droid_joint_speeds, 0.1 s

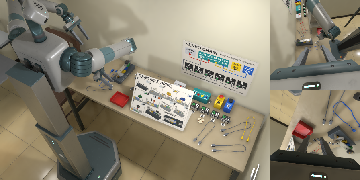R joints 70 5 -125 114 56 -100 2, 398 -98 111, 27 -47 -84, 86 50 0, 47. L joints 100 57 -107 132 101 -47 -22, 453 129 402, 0 -57 -82, -100 0 0, 60. Torso joints 925. Base. Camera -555 -1052 1528, 52 40 -75, 54 -84 -8

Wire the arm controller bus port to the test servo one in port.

[-0.24, -0.46, -0.16, -0.69, -0.01, -0.14, -0.16, 0.66, 0.00, -0.02, 0.00, 0.00, -0.01, 0.00, 0.01, 0.53, 0.000, 0.000, 0.000, 0.00]
